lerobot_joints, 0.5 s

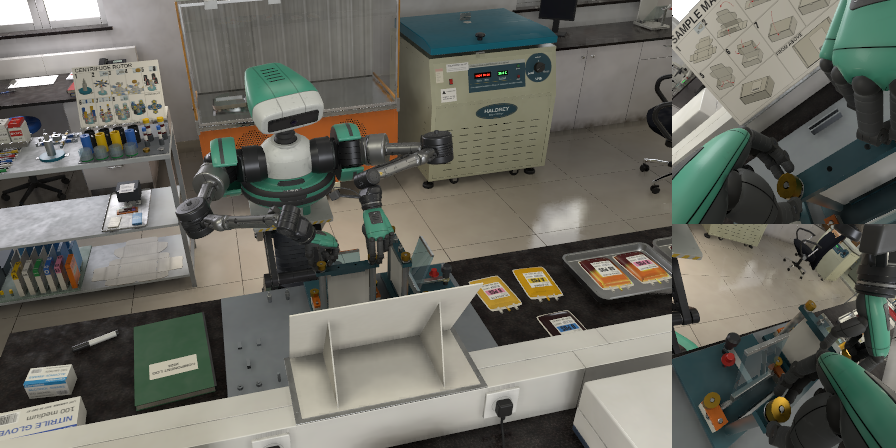R joints 93 21 -73 77 115 -86 -60, 480 27 225, 0 0 -100, -45 89 0, 27, tips 15 26 124, 24 68 125, 6 67 125, -10 40 65, -21 39 59. L joints 116 63 -99 126 68 -76 69, 480 177 225, 0 -1 -100, -100 -4 0, 27, tips 15 -26 124, 24 -68 125, 6 -68 125, -9 -40 64, -21 -39 58. Torso joints 240. Base. Camera 1816 -171 1187, -84 15 -52, 21 98 -4
{"right_j1.pos": 93.2, "right_j2.pos": 21.2, "right_j3.pos": -73.1, "right_j4.pos": 76.9, "right_j5.pos": 115.0, "right_j6.pos": -85.9, "right_j7.pos": -59.7, "right_grip.pos": 28, "right_thumb_x.pos": 14.8, "right_thumb_y.pos": 25.9, "right_thumb_z.pos": 124.1, "right_index_x.pos": 23.7, "right_index_y.pos": 67.9, "right_index_z.pos": 125.0, "right_middle_x.pos": 6.2, "right_middle_y.pos": 67.2, "right_middle_z.pos": 124.8, "right_ring_x.pos": -9.6, "right_ring_y.pos": 39.9, "right_ring_z.pos": 65.4, "right_little_x.pos": -21.2, "right_little_y.pos": 39.4, "right_little_z.pos": 59.5, "left_j1.pos": 116.4, "left_j2.pos": 62.9, "left_j3.pos": -98.7, "left_j4.pos": 126.2, "left_j5.pos": 67.9, "left_j6.pos": -76.4, "left_j7.pos": 69.1, "left_grip.pos": 28, "left_thumb_x.pos": 15.2, "left_thumb_y.pos": -25.7, "left_thumb_z.pos": 124.2, "left_index_x.pos": 23.6, "left_index_y.pos": -67.9, "left_index_z.pos": 125.4, "left_middle_x.pos": 6.4, "left_middle_y.pos": -68.1, "left_middle_z.pos": 125.0, "left_ring_x.pos": -9.5, "left_ring_y.pos": -40.1, "left_ring_z.pos": 64.3, "left_little_x.pos": -21.3, "left_little_y.pos": -38.8, "left_little_z.pos": 58.0, "t1.pos": 239.8, "forward.pos": 0.0, "left.pos": 0.0, "turn_left.pos": 0.0}

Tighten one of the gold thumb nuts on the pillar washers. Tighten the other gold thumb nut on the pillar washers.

{"right_j1.pos": 96.0, "right_j2.pos": 32.6, "right_j3.pos": -78.0, "right_j4.pos": 96.8, "right_j5.pos": 100.2, "right_j6.pos": -66.0, "right_j7.pos": -16.7, "right_grip.pos": 7, "right_thumb_x.pos": 16.4, "right_thumb_y.pos": 40.7, "right_thumb_z.pos": 121.2, "right_index_x.pos": 22.7, "right_index_y.pos": 61.2, "right_index_z.pos": 124.0, "right_middle_x.pos": 6.2, "right_middle_y.pos": 61.3, "right_middle_z.pos": 123.1, "right_ring_x.pos": -9.6, "right_ring_y.pos": 40.0, "right_ring_z.pos": 62.8, "right_little_x.pos": -21.1, "right_little_y.pos": 39.5, "right_little_z.pos": 56.9, "left_j1.pos": 112.1, "left_j2.pos": 69.4, "left_j3.pos": -95.1, "left_j4.pos": 119.9, "left_j5.pos": 88.2, "left_j6.pos": -59.6, "left_j7.pos": 18.6, "left_grip.pos": 6, "left_thumb_x.pos": 15.8, "left_thumb_y.pos": -42.0, "left_thumb_z.pos": 120.9, "left_index_x.pos": 23.2, "left_index_y.pos": -59.7, "left_index_z.pos": 123.9, "left_middle_x.pos": 6.4, "left_middle_y.pos": -60.7, "left_middle_z.pos": 123.4, "left_ring_x.pos": -10.0, "left_ring_y.pos": -40.6, "left_ring_z.pos": 60.2, "left_little_x.pos": -20.5, "left_little_y.pos": -40.4, "left_little_z.pos": 55.4, "t1.pos": 238.2, "forward.pos": -0.2, "left.pos": 0.0, "turn_left.pos": 0.0}
